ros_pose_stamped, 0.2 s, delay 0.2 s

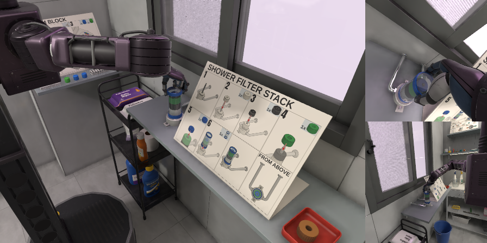R 460 -211 135, 0 2 -100, 95 -32 0, 51, tips 12 7 105, 20 71 105, 5 71 105, -9 35 48, -18 34 43. Base. Camera -23 -885 587, 50 65 -58, 79 -61 -1
pose: {position: {x: 0.4597, y: -0.2108, z: 0.1350}, orientation: {x: -0.813, y: -0.582, z: -0.006, w: 0.006}}
gripper: {position: 0.0510}
thumb: {thumb_x: 0.0117, thumb_y: 0.0072, thumb_z: 0.1046}
index: {index_x: 0.0201, index_y: 0.0706, index_z: 0.1054}
middle: {middle_x: 0.0051, middle_y: 0.0711, middle_z: 0.1052}
ring: {ring_x: -0.0085, ring_y: 0.0347, ring_z: 0.0480}
little: {little_x: -0.0178, little_y: 0.0340, little_z: 0.0434}
base: {forward: 0.0000, left: 0.0000, turn_left: 0.000}

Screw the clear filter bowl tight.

pose: {position: {x: 0.4599, y: -0.2108, z: 0.1351}, orientation: {x: -0.977, y: -0.215, z: -0.002, w: 0.002}}
gripper: {position: 0.0358}
thumb: {thumb_x: 0.0145, thumb_y: 0.0250, thumb_z: 0.1026}
index: {index_x: 0.0190, index_y: 0.0598, index_z: 0.1044}
middle: {middle_x: 0.0051, middle_y: 0.0601, middle_z: 0.1032}
ring: {ring_x: -0.0086, ring_y: 0.0358, ring_z: 0.0470}
little: {little_x: -0.0178, little_y: 0.0351, little_z: 0.0424}
base: {forward: 0.0000, left: -0.0001, turn_left: 0.000}
